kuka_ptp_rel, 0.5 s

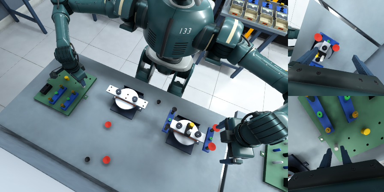R joints 69 77 -77 119 -98 87 57, 368 -342 65, -1 -1 -100, -25 -97 1, 28. L joints 93 70 -76 108 -83 107 -31, 407 346 216, -1 1 -100, 94 33 -1, 110. Torso joints 401. Base. Camera 629 108 757, -44 -15 -89, -43 90 6

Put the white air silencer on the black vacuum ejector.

R: PTP_REL {A1 -2.86, A2 -0.84, A3 -1.53, A4 -1.11, A5 -2.82, A6 -3.41, A7 0.14}
